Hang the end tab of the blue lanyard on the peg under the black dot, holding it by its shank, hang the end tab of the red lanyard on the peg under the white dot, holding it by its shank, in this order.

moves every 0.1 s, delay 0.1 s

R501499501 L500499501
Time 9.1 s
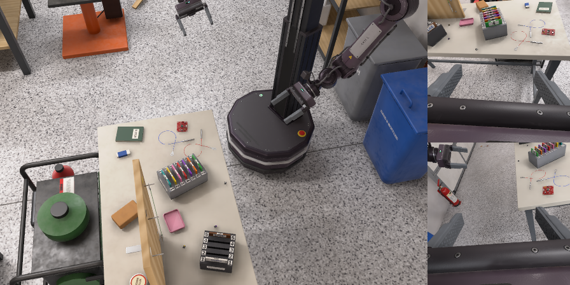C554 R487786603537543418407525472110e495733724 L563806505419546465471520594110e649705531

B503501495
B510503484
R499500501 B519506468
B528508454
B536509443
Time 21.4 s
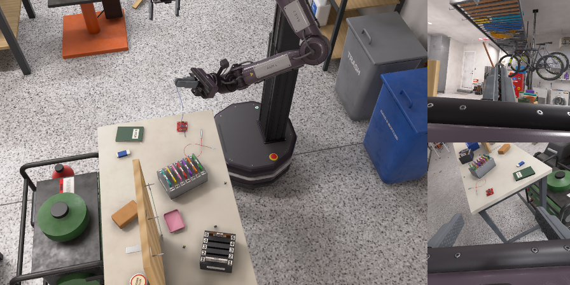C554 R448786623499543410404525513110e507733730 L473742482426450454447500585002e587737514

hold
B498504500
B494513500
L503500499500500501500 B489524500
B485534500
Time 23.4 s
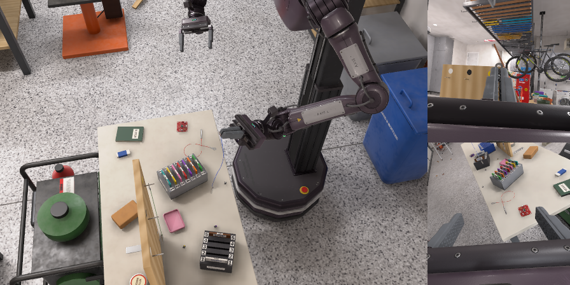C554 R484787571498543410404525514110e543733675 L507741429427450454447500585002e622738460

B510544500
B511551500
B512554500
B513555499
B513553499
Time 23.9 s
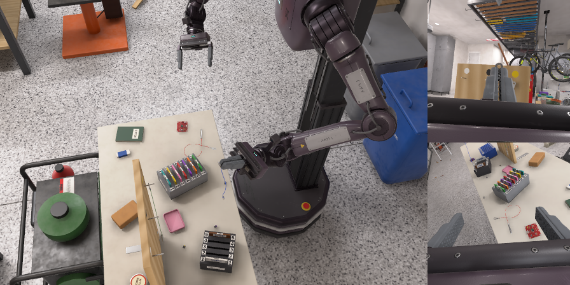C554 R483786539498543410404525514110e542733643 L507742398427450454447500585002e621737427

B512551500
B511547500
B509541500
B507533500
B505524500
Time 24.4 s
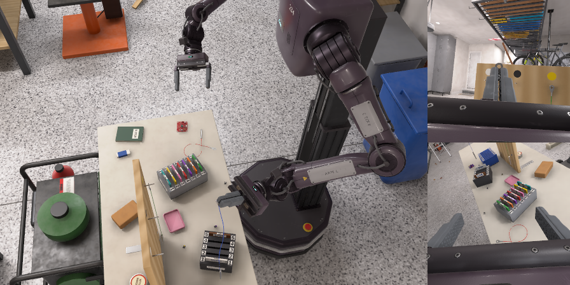C554 R482786514498543410404525514110e541733622 L505742373426450454447500585002e620737406

B503514500
hold
hold
hold
hold
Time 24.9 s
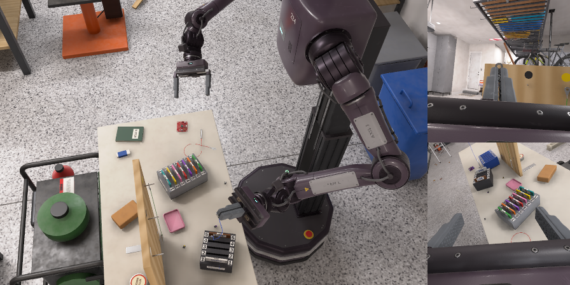C554 R482786509498543410404525514110e541733615 L505741367427450454447500585002e620737399

R501499497
hold
hold
hold
hold
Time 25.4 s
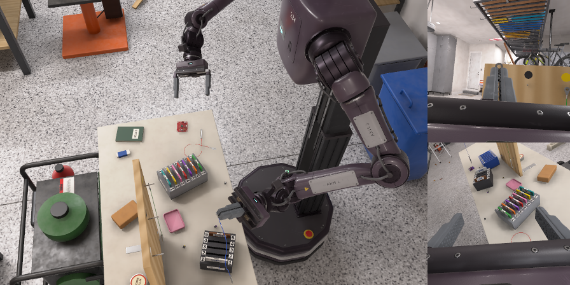C554 R482786508498543410404525514110e541733615 L505742366427450454447500585002e620737399

hold
hold
hold
hold
hold
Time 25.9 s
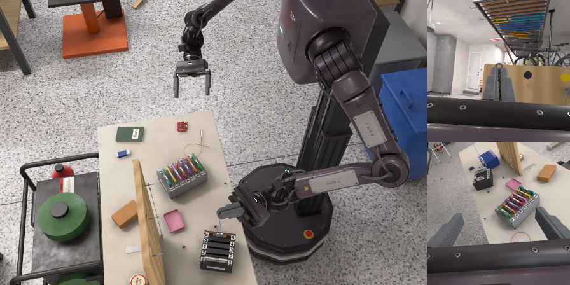C554 R482786508498543410404525514110e541733615 L505742366427450454447500585002e620737399

hold
hold
hold
L498501500500501501500
L495502498499503501500
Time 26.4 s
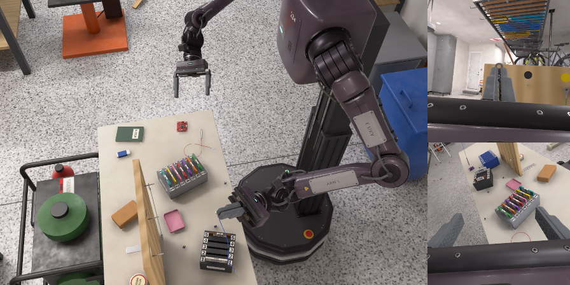C554 R482786508498543410404525514110e541733615 L505742366427450454447500585002e619738399

L490505497499505502500
L484508495498507503500
L477511493498510504500
L472513492497512505500
L471514492497513506500
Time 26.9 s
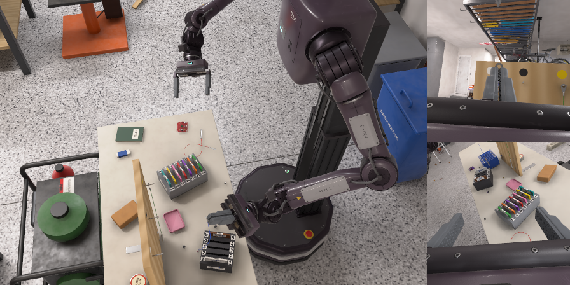C554 R482786508498543410404525514110e541733615 L497746364425445464458500591002e612743399

L473513491498513506500
L477512493499511505500
L482509495499509504500
L489505497499506502500
L494503499500503501500
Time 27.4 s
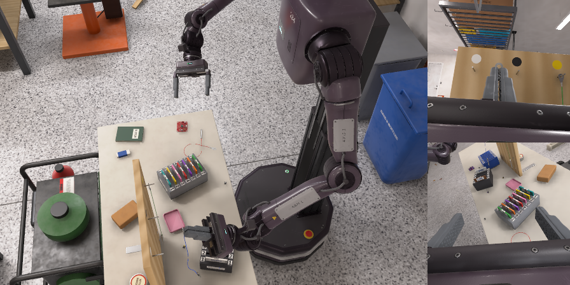C554 R482786508498543410404525514110e541733615 L483753360425435484479500598002e591753404

hold
hold
hold
hold
hold
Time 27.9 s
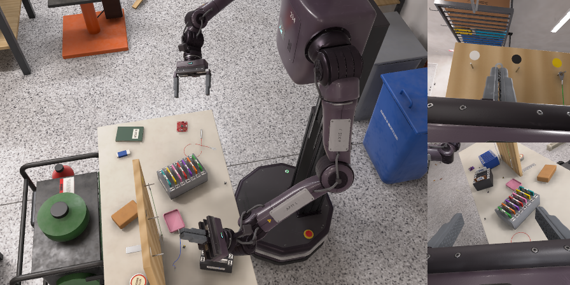C554 R482786508498543410404525514110e541733615 L481754359425435486481500598002e588754405

hold
L501498500
hold
hold
L502499500
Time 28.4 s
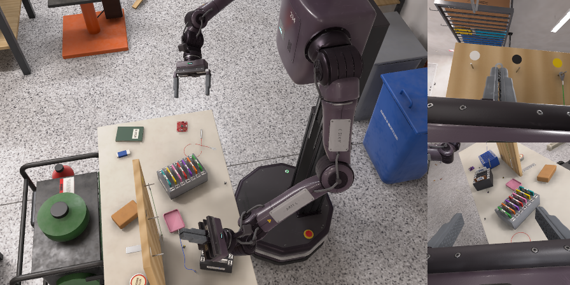C554 R482786508498543410404525514110e541733615 L481754359425435486481500598002e588754405

hold
hold
L501499501
hold
hold
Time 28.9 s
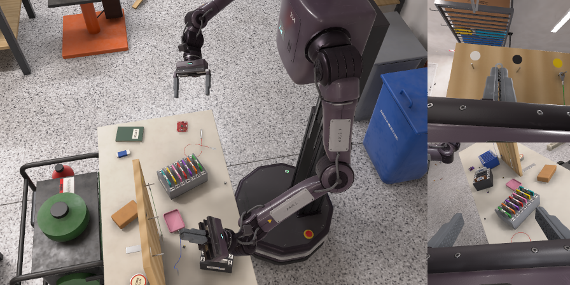C554 R482786508498543410404525514110e541733615 L481754359425435486481500598002e588754405

hold
hold
hold
L498499503
L495499506
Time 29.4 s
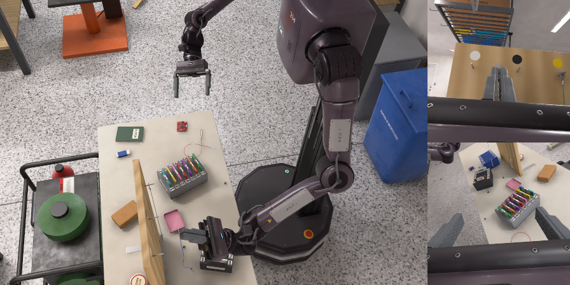C554 R482786508498543410404525514110e541733615 L481754359425435486481500598002e588754405

L489500511
L484500515
L483499516
L484499515
L488499512
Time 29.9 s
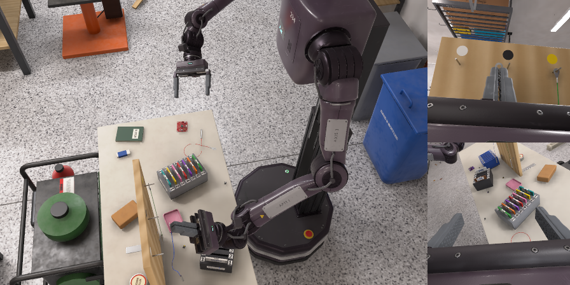C554 R482786508498543410404525514110e541733615 L473754366426435485481500598002e583755406

L493500507
L498499504
hold
hold
L501499500
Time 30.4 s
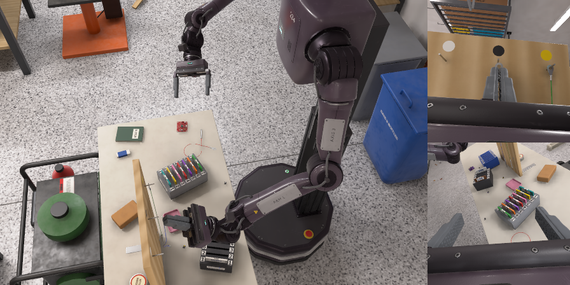C554 R482786508498543410404525514110e541733615 L470754369425435486481500598002e582756407

hold
hold
hold
hold
hold
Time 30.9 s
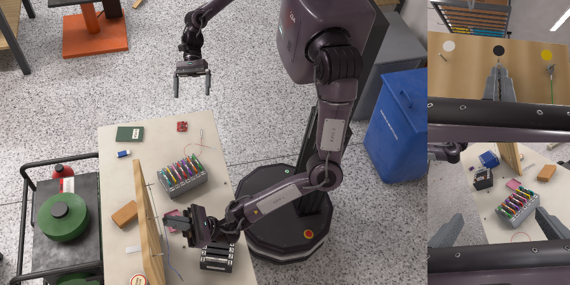C554 R482786508498543410404525514110e541733615 L470754368425435486481500598002e581756407

hold
hold
hold
hold
hold
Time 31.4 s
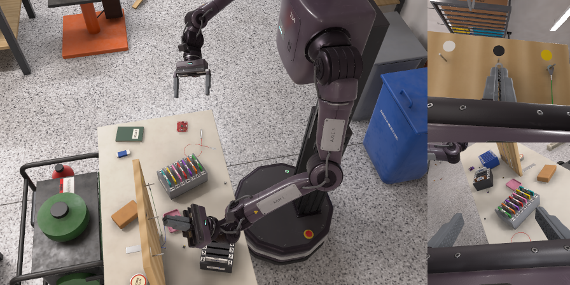C554 R482786508498543410404525514110e541733615 L470754368425435486481500598002e581756407

L501496500
L500493500
L499491499
L498490499
L498493500
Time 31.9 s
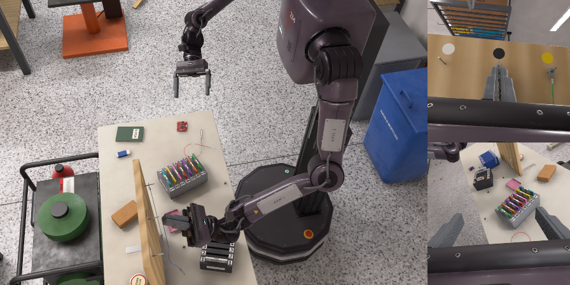C554 R482786508498543410404525514110e541733615 L469751368425435486481500598002e582754405

L498496500
L497498500
L496499500
L495500500
L493500499
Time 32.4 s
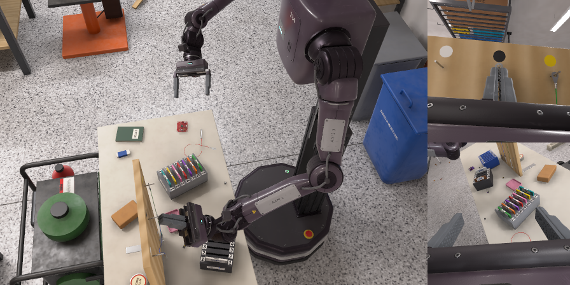C554 R482786508498543410404525514110e541733615 L467750368426435486481500598002e581754405

L493500499
L495500499
hold
hold
hold
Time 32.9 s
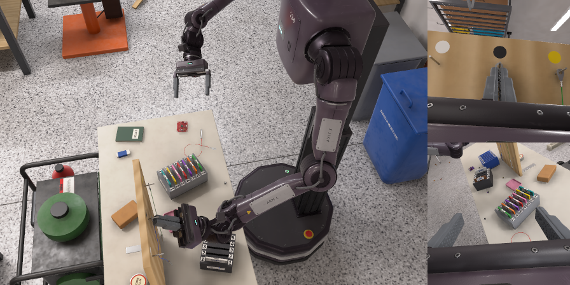C554 R482786508498543410404525514110e541733615 L463750367426435486481500598002e577755406

hold
hold
hold
hold
L501499501
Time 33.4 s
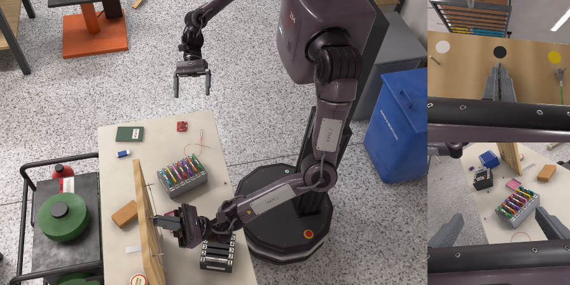C554 R482786508498543410404525514110e541733615 L464750367425435486481500598002e577755406

hold
hold
hold
hold
hold
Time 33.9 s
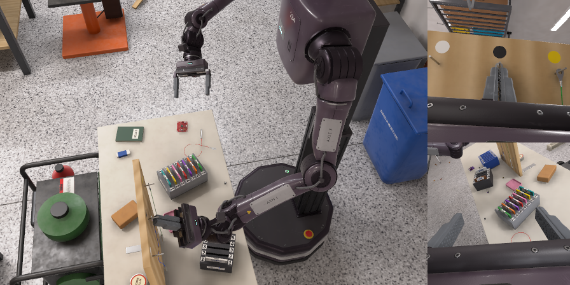C554 R482786508498543410404525514110e541733615 L464750367425435486481500598002e577755406

hold
hold
hold
hold
hold
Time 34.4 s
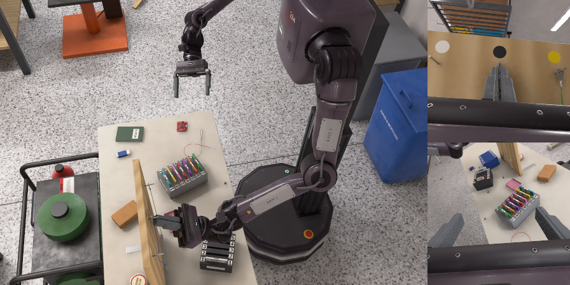C554 R482786508498543410404525514110e541733615 L464750367425435486481500598002e577755406

hold
hold
hold
hold
hold
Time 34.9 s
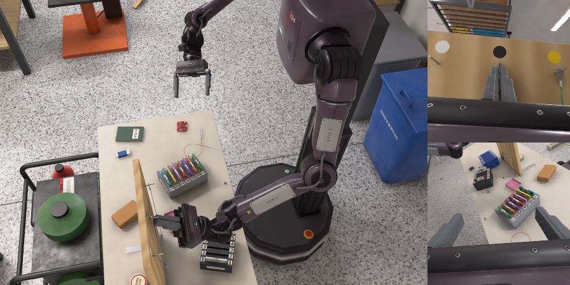C554 R482786508498543410404525514110e541733615 L464750367425435486481500598002e577755406

hold
hold
hold
hold
hold
L501500500500500500518
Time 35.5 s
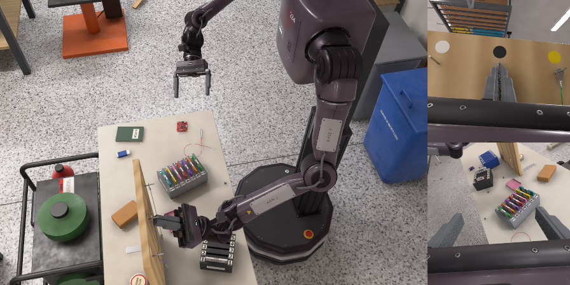C554 R482786508498543410404525514110e541733615 L464750367425435486481500598002e577755406

hold
hold
hold
hold
hold
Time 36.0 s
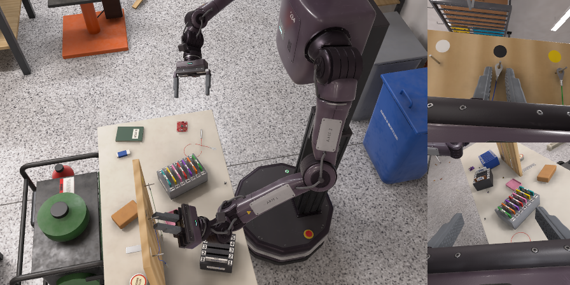C554 R482786508498543410404525514110e541733615 L463751367425435486481500598020e577755406

L502499501
L506500502
L512501503
L521502504
L529504506
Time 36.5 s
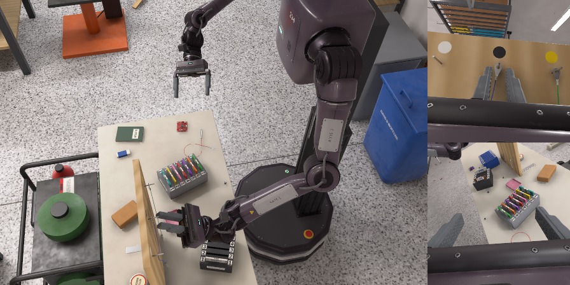C554 R482786508498543410404525514110e541733615 L468752368425435486481500598020e582755405

L538508508
L543511508
L539511508
L532508507
L522505505
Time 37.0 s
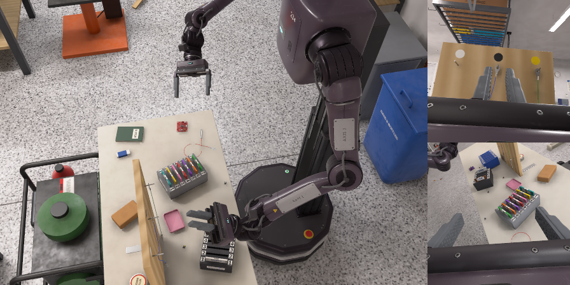C554 R482786508498543410404525514110e541733615 L487757371425435486481500598020e595754406

L513503503
L506501501
hold
hold
hold
R497500502 L502501505502502500500
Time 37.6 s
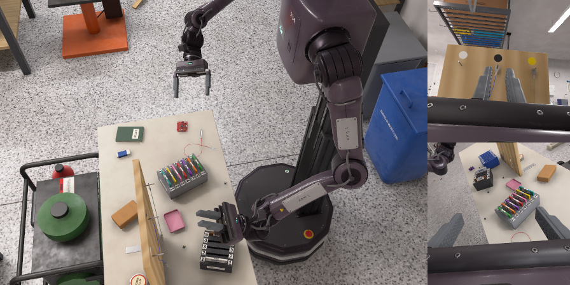C554 R482786508498543410404525514110e541733615 L492758372425435486481500598020e599754408

R490502504 L502503509505505498500
R481504507 L502506513507507497500
R473506510 L503508516510509496500
R463508513 L503512523515512494500
R457509516 L504516530520515492500
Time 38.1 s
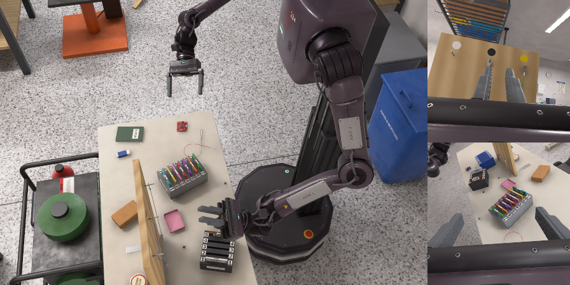C554 R473788511498543410404525514110e536735612 L493761377421440486491489599020e604752407

R460508514 L505520536525518490500
R468506511 L506522542529519489500
R480504508 L507524546532518487500
R489502506 L508527549535517485500
R495500503 L508527550536516485500
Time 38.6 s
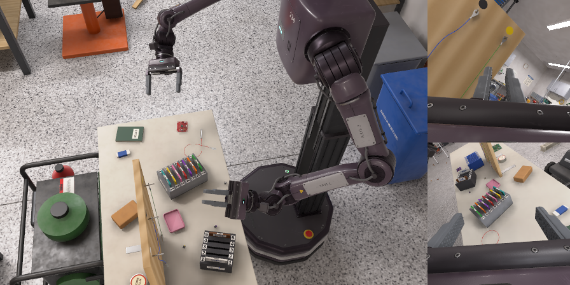C554 R454793518499543410404525513110e523734603 L495773398407464490514441580020e616745405

L508528550537513484500
L507529550537510483500
L507530551537508482500
L507531551537505481500
L507531551537503481500
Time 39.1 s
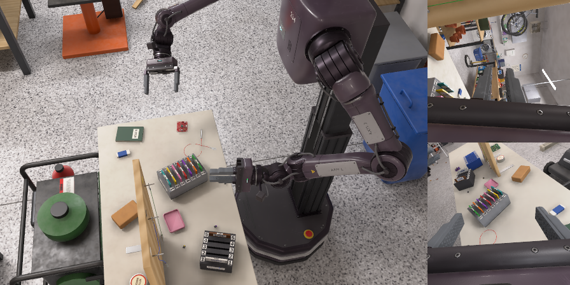C554 R452793518498543410404525514110e521734602 L499791429400504500496401510020e625741408

L507531550536500480500
L507532550534497479500
L507532549532494479500
L506532549531493479500
L505532548529491479500
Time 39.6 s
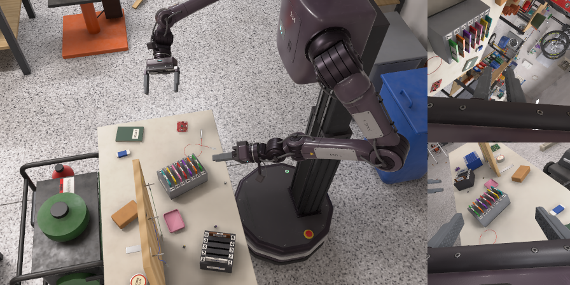C554 R452793518498543410404525514110e521734602 L502807455407536508464420452020e627746418

L505532546527488479500
L505532545524487479500
L505531544522486479500
L504527538519486481500
L504523533515487484500
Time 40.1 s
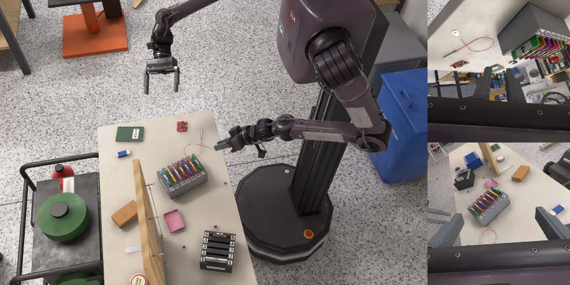C554 R452793519498543410404525514110e521734602 L505825481425565514459472413020e623755441

L504519526511490488500
L503514520508492490500
L503509512505494493500
L502505507503496496500
L501502503
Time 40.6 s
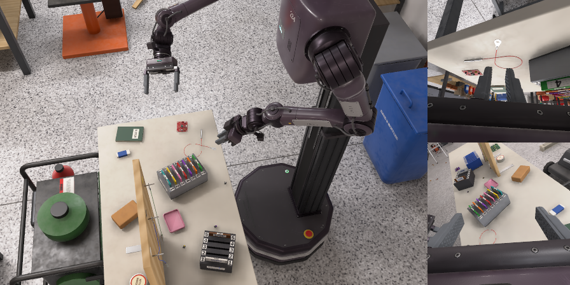C554 R452793519498543410404525514110e521734602 L506835495439578515474498404020e617758457

L501500501
L501500499500500500500
hold
L501499499
hold
R502499499 L501499499
R503499498 L501500498
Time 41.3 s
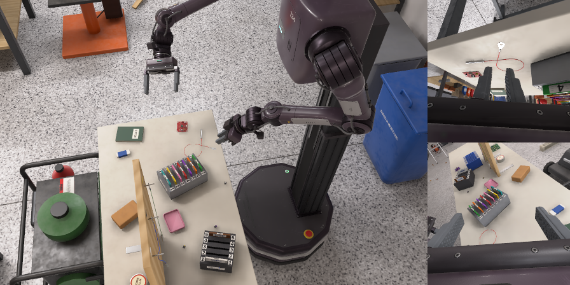C554 R452793519498543410404525514110e521734602 L506836496440578515475499403020e617758458

hold
hold
hold
L498502500
L494507501501501500500
L489514502501503500500
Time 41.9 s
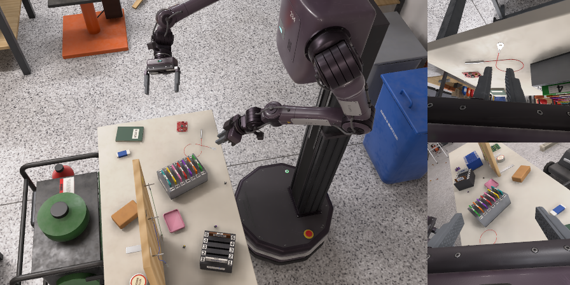C554 R453793518498543410404525514110e522734602 L506836495440578515475499403020e616758458

L485520503500504501496
R501499499 L485521503501504501500
L488519503501503500494
L492514502
L496509502
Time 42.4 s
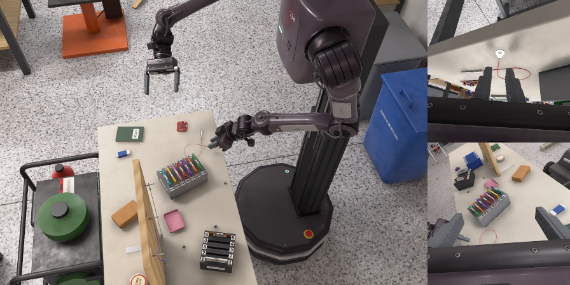C554 R452793518498543410404525514110e522734602 L498847497440578520469500405020e606762458

L500505500
L501501499
hold
hold
hold
hold
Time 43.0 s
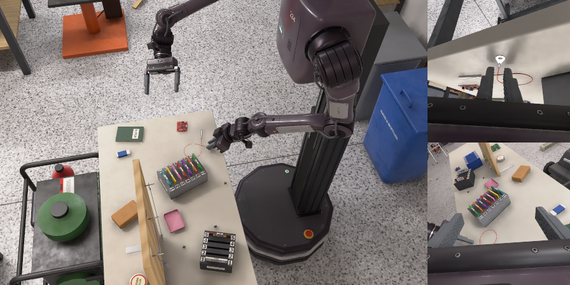C554 R453793518498543410404525514110e522734602 L496849498440578520469500405014e603763458

L501502500
L501504500
L501504500
L501503499
hold
hold
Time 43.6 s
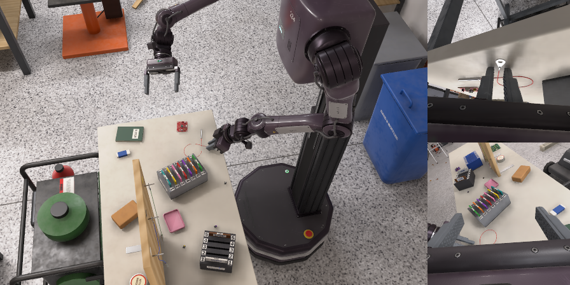C554 R453793518498543410404525514110e522734602 L496851498440578520469500405014e602763458

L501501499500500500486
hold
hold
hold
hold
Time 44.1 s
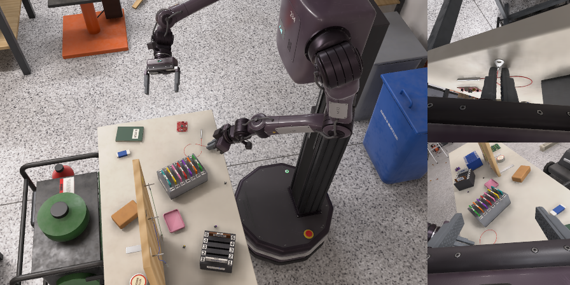C554 R453793518498543410404525514110e522734602 L496851498440578520469500405002e602763458

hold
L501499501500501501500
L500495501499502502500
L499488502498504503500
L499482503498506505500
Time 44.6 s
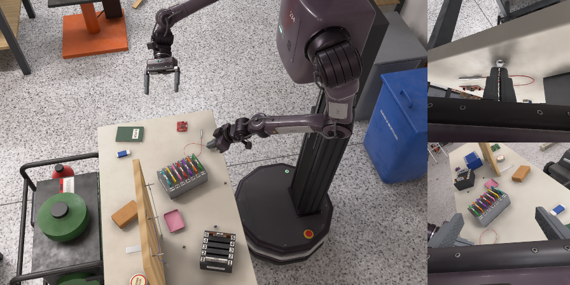C554 R452793518498543410404525514110e522734602 L496849499439576521465498406002e603763457

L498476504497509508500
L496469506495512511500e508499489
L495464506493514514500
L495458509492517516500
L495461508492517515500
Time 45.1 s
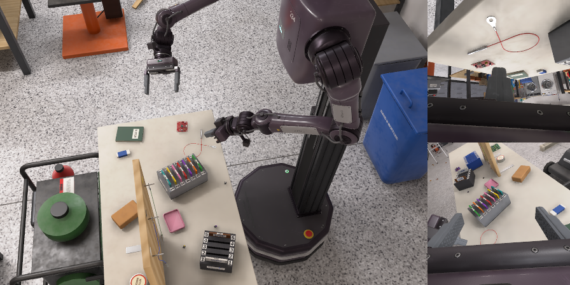C554 R453793518498543410404525514110e522734602 L494833502430566528449481416000e607762452

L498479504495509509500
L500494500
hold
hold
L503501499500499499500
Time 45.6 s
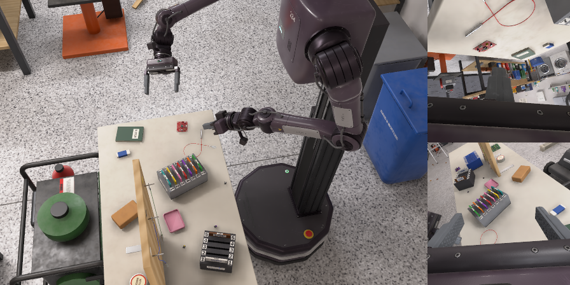C554 R453793518498543410404525514110e522734602 L492825504427560532442470424000e608762446

L505502497501497498510
L509504496503494495508
L513507494505490492512
L517510491507486489500
L521513490508482486507
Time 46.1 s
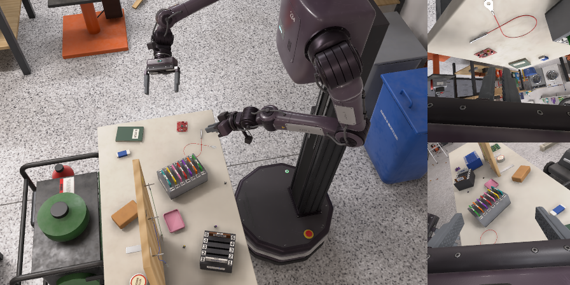C554 R453793518498543410404525514110e522734602 L498829501430567526451483414012e613760450

L520514491507482487500
L516514492506484489500
L512511494505488492500
L508507495503492495500
L504503497501496497500
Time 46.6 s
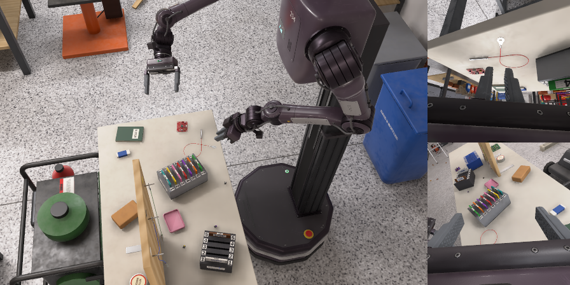C554 R453793518498543410404525514110e522734602 L505835498438577517473499404017e616758458

hold
L501499499
hold
hold
L499502500
L496506501
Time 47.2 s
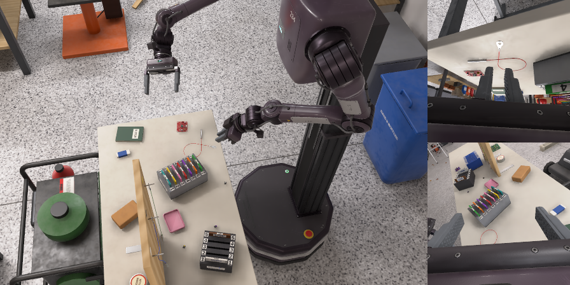C554 R453793518498543410404525514110e522734602 L505836497439578515475500403017e616758459

L491512502500499501500
L486518503500498501500
L485521503
L486520503501499500497
L490517502e480506500
